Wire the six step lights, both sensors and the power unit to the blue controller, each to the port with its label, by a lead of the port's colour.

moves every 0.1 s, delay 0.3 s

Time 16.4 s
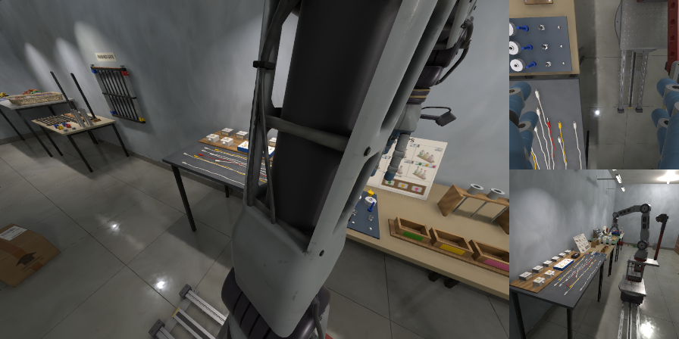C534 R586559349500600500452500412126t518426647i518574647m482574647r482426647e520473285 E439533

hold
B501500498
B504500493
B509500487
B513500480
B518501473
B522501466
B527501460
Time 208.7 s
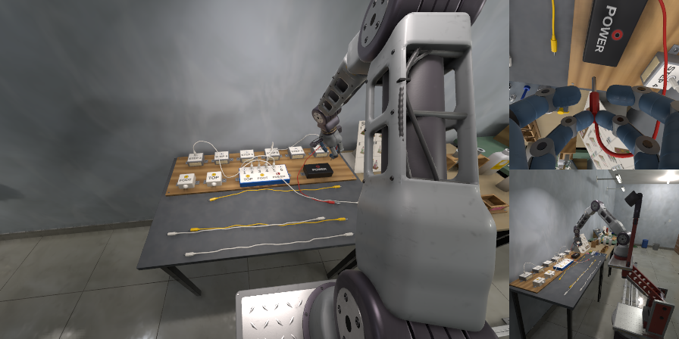C545 R590631410543588519460500592023t518481631i518519630m482509645r482492645e556509333 E494545

R499513502500499500500
hold
hold
hold
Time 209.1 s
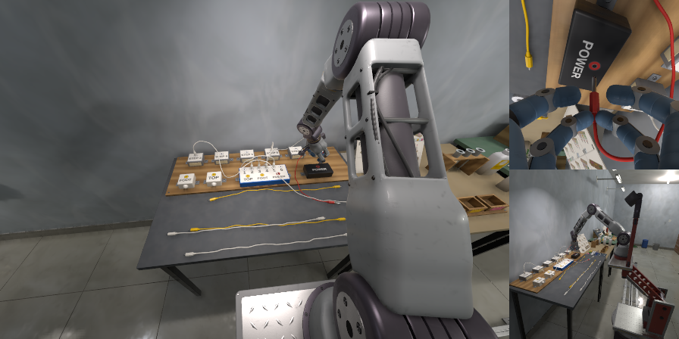C545 R583642414544587523452501588023t518481631i518519630m482509645r482492645e553515338 E494545

hold
R500504499501500498500
R500507499502500496500
R499509499502500497500
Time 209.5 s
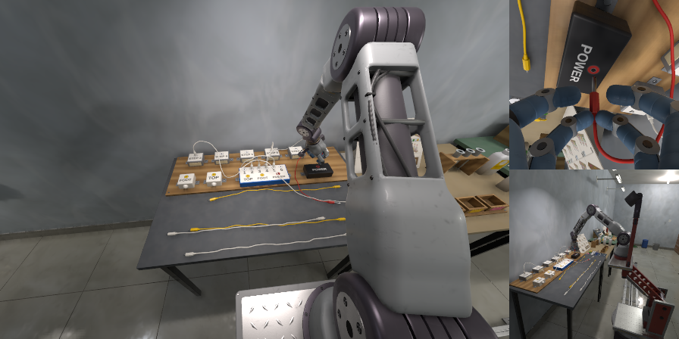C545 R583642414544587524452500588023t518481631i518519630m482509645r482492645e553515338 E494545

R499508499502500498500
R500506500
R500504500
R500505500
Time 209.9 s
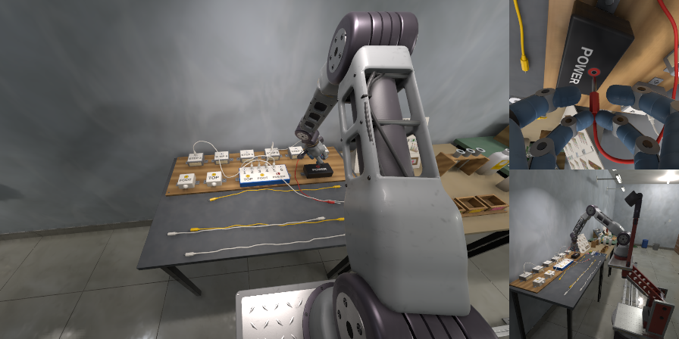C545 R583645413547584526452500588023t518481631i518519630m482509645r482492645e552518340 E494545

R500507500
R500508500
R500507500
R500507500
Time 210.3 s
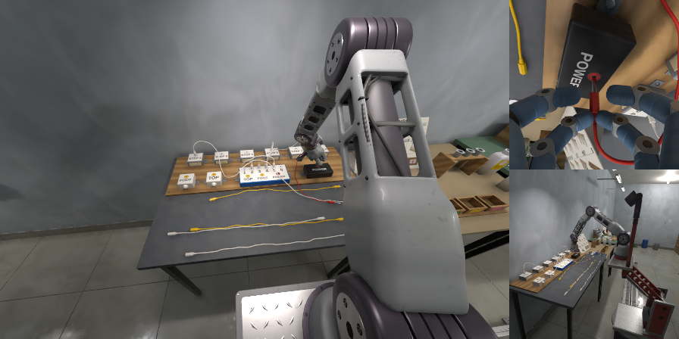C545 R583647413548584526452500588023t518481631i518519630m482509645r482492645e552519341 E494545

R500509500
R500511499
R500510500
R500512499
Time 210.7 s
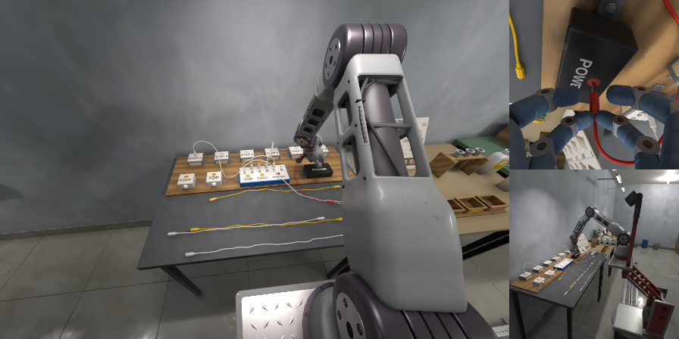C545 R583650414548583527452500588023t518481631i518519630m482509644r482492644e552521342 E494545

R500514499
R500515499
R501515499
R501513499
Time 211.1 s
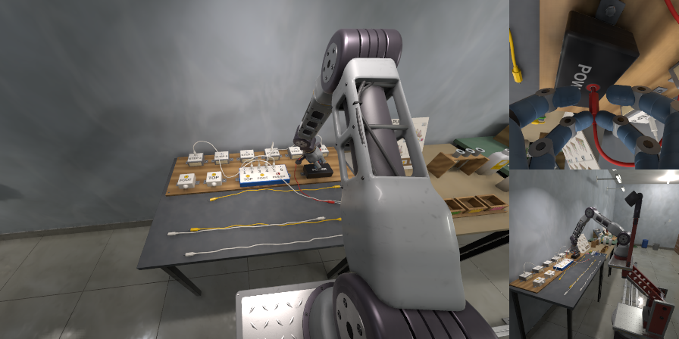C545 R583652414549583527452499588023t518481631i518519630m482509644r482491644e551523343 E494545

R500514499
R500515499
R500513498
R500505498
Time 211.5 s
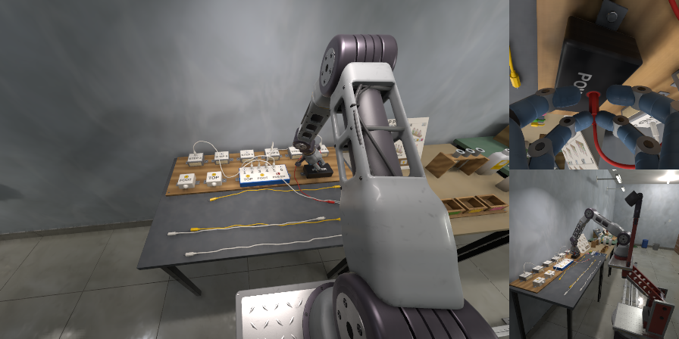C545 R583654414549583527453499588023t518481631i518519630m482508643r482490643e551525344 E494545

R500498498
R500497499
hold
R500498500
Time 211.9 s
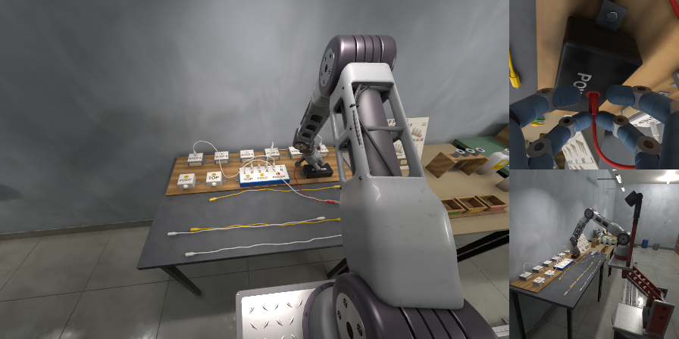C545 R583654414549583527452500588023t518481631i518519630m482508644r482491644e551524343 E494545

hold
hold
hold
R500499500
